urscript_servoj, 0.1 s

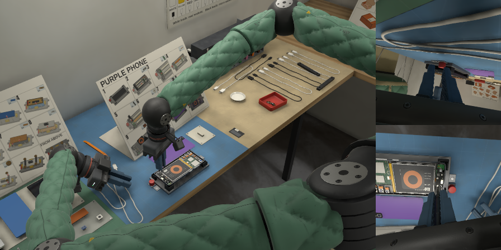R joints 94 3 -110 93 -87 70 -111, 669 241 79, 0 0 -100, -35 94 0, 9. L joints 67 57 -87 84 136 -87 71, 711 346 37, -50 -69 -53, 81 -59 0, 14. Torso joints 737. Base. Camera -92 758 994, 59 -49 -64, -64 -77 0
servoj([1.6419, 0.0479, -1.9165, 1.6225, -1.5230, 1.2223, -1.9412]) # right
rq_move(235) # right
servoj([1.1696, 1.0000, -1.5121, 1.4732, 2.3672, -1.5142, 1.2425]) # left
rq_move(222) # left
set_torso([0.737])
set_base([0.000, 0.000, 0.0000])

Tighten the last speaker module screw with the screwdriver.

servoj([1.6412, 0.0490, -1.9172, 1.6235, -1.5241, 1.2219, -1.9403]) # right
rq_move(254) # right
set_base([0.000, 0.000, -0.0003])
